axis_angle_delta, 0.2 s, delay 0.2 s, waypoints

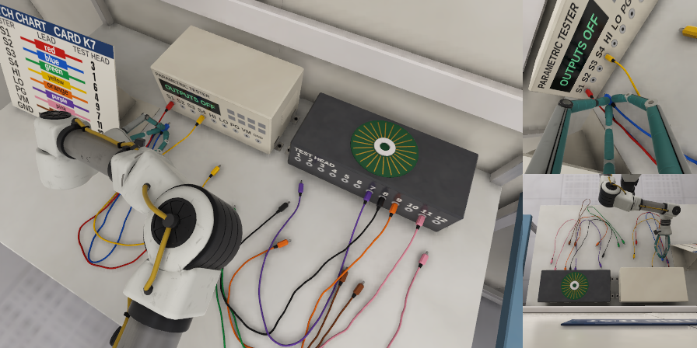R 672 181 56, 79 3 -61, -61 -3 -79, 7, tips 0 -7 198, 11 4 200, -11 4 200. Base. Camera 386 -288 724, 40 21 -89, 47 -88 0

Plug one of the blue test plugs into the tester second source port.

position: 3.4 -0.1 0.2; rotation: 0.50 -0.31 0.80 0.3; gripper: 0.0; thumb: 0.0 0.8 -0.3; index: -1.8 -0.8 -0.7; middle: 1.8 -0.7 -0.7
base: 0.0 0.0 0.0
